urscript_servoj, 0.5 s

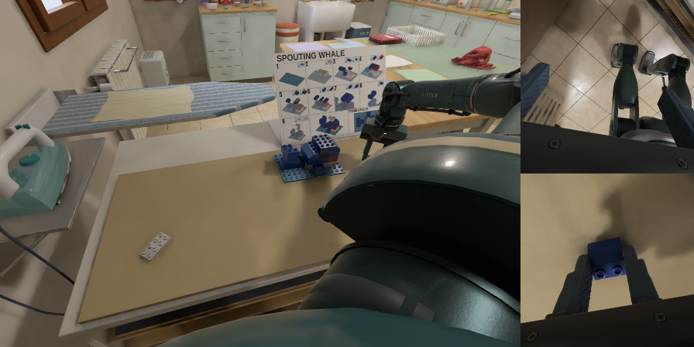R joints 58 102 -85 72 -75 67 39, 240 -702 852, 1 0 -100, 95 32 1, 31. L joints -6 121 33 125 -50 91 -133, 301 282 1125, 0 0 -100, 0 -100 0, 110. Torso joints 374. Base. Head -45 43. Camera 88 -59 1308, 52 -52 -68, -71 -71 0
servoj([1.0177, 1.7726, -1.4900, 1.2547, -1.3058, 1.1650, 0.6774]) # right
rq_move(182) # right
servoj([-0.0995, 2.1116, 0.5806, 2.1880, -0.8756, 1.5879, -2.3284]) # left
rq_move(0) # left
set_torso([0.374])
set_base([0.000, 0.000, 0.0000])
set_head([-0.7868, 0.7433])

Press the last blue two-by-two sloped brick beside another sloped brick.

servoj([1.0273, 1.8069, -1.4158, 1.2810, -1.3338, 1.2448, 0.6903]) # right
rq_move(210) # right
set_base([0.000, 0.000, 0.0001])
